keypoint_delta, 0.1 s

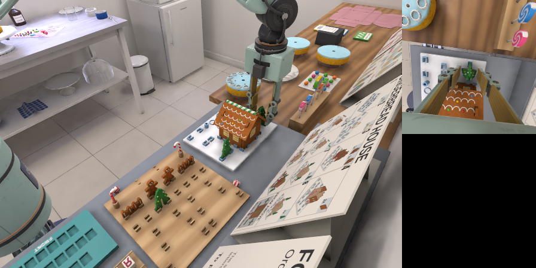R 180 538 680, 0 100 0, 75 0 -67, 53. Base. Camera 1494, -4 67 74, 100 6 0

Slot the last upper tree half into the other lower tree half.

R500497500 B500500500
